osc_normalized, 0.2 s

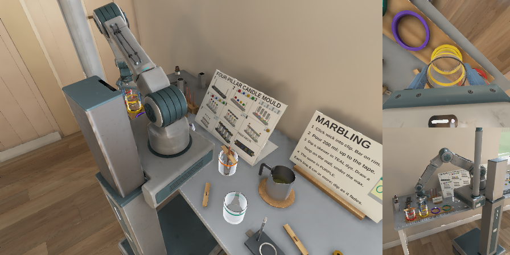R 219 536 87, 1 -1 -100, -58 81 -1, 79. Base. Camera -290 -485 784, 52 55 -65, 71 -70 -2

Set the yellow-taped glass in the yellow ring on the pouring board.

[0.001, -0.002, -0.012, 0.000, 0.000, 0.000, -0.32, 0.000, 0.000, 0.000]
